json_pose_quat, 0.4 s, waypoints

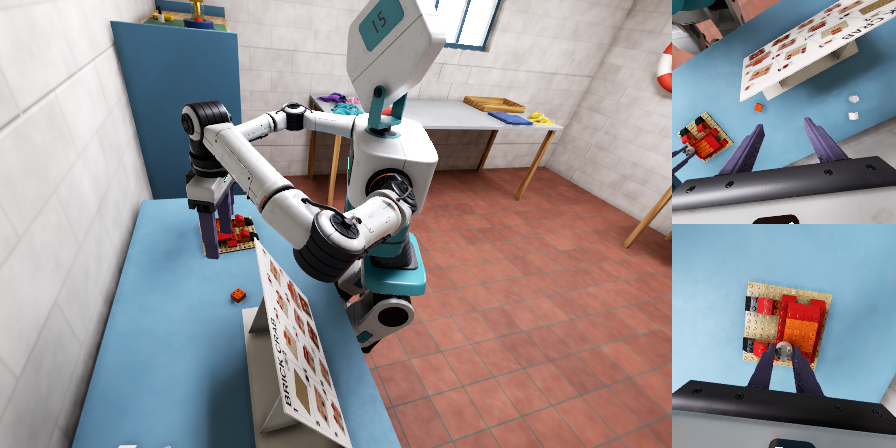R 557 -81 852, -1 1 -100, 90 44 -1, 30. L 418 340 1075, 0 0 -100, 0 100 0, 74. Base. Camera 201 873 1533, -4 -81 -58, -99 -4 12
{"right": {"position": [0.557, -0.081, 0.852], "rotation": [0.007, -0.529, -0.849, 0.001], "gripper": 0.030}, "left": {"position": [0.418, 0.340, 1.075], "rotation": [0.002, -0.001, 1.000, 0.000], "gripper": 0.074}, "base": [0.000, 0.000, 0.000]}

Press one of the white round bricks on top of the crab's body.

{"right": {"position": [0.571, -0.082, 0.841], "rotation": [0.000, -0.529, -0.849, -0.002], "gripper": 0.000}, "left": {"position": [0.419, 0.340, 1.075], "rotation": [0.000, -0.008, 1.000, 0.002]}}
